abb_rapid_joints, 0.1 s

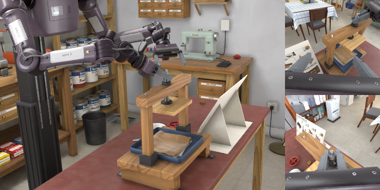R joints 31 16 -30 80 -40 -28 35, 662 5 1113, 60 59 -54, 70 -71 0, 17. L joints 4 27 13 96 -67 -14 27, 563 238 1106, 62 -60 -50, -69 -72 0, 110. Torso joints 941. Base. Camera 1298 -1225 1476, -50 81 -30, 86 51 -4
T_ROB_R: MoveAbsJ [31.4,16.0,-29.9,80.4,-39.7,-28.3,34.7], vmax, fine, tool0;
T_ROB_R: g_MoveTo 17.2;
T_ROB_L: MoveAbsJ [3.8,26.6,13.3,95.9,-67.3,-14.4,27.4], vmax, fine, tool0;
T_ROB_L: g_MoveTo 109.7;
Set_torso [941.4];
Set_base [0.0,0.0,0.0];

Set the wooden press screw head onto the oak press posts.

T_ROB_R: MoveAbsJ [31.0,16.1,-30.1,80.3,-39.1,-27.9,34.2], vmax, fine, tool0;
T_ROB_R: g_MoveTo 0.0;
T_ROB_L: MoveAbsJ [3.7,26.6,13.4,96.0,-67.3,-14.4,27.4], vmax, fine, tool0;
Set_base [0.0,-0.1,0.0];
